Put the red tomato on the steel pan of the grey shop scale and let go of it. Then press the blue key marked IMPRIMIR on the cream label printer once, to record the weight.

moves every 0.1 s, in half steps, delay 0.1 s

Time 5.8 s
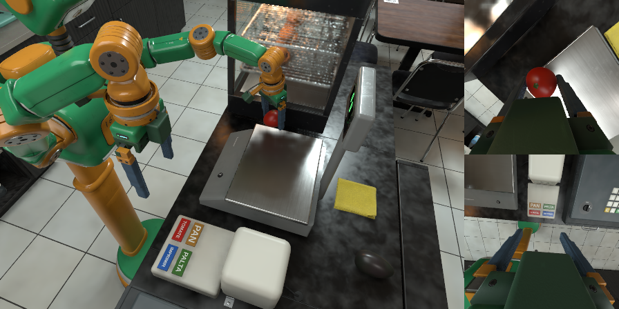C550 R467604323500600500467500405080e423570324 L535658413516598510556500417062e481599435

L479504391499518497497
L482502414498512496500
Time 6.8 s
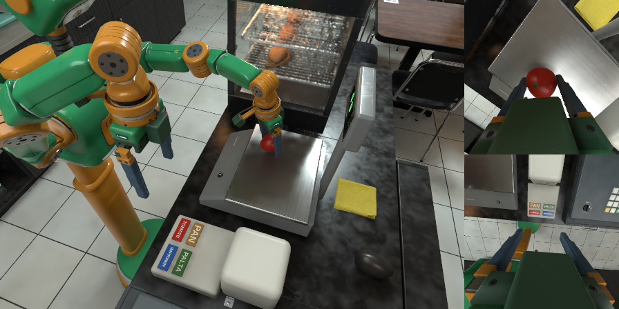C550 R467604323500600500467500405080e423570324 L531659390519598508546498411061e479602417

hold
L494500506
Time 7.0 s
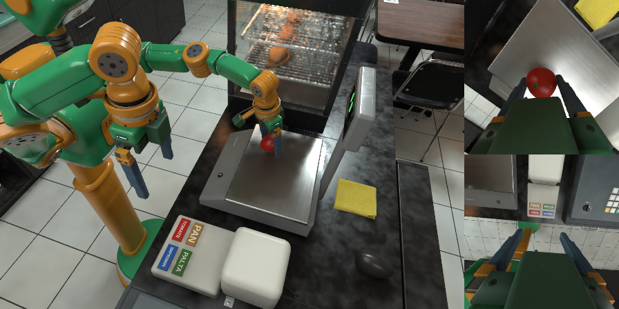C550 R467604323500600500467500405080e423570324 L531659390519598508546498411061e479602417

hold
hold
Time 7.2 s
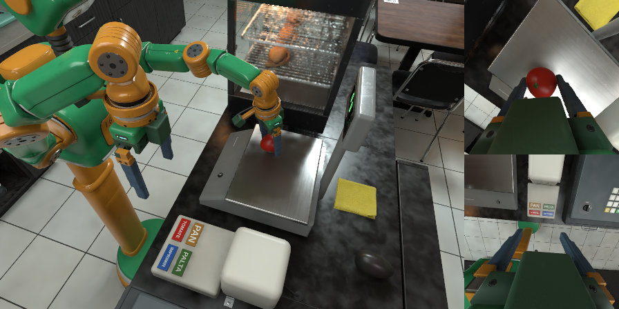C550 R467604323500600500467500405080e423570324 L531659390519598508546498411061e479602418

hold
L494502503
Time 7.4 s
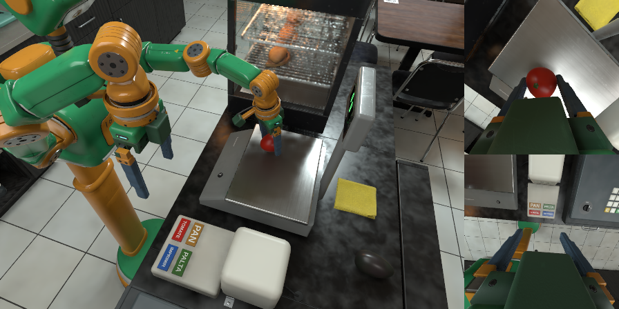C550 R467604323500600500467500405080e423570324 L531659390519598508546498411061e479602418

L494518503
L495532504
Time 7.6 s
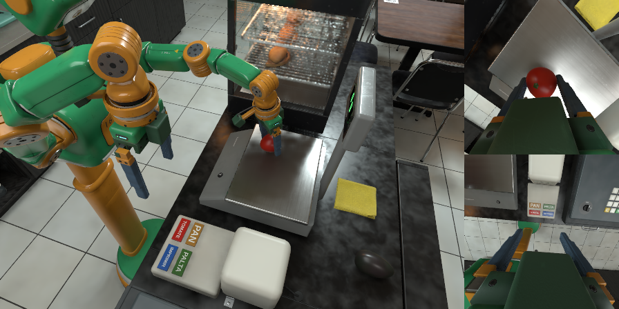C550 R467604323500600500467500405080e423570324 L531659390519598508546498411061e479602418

L496530502
L496518502
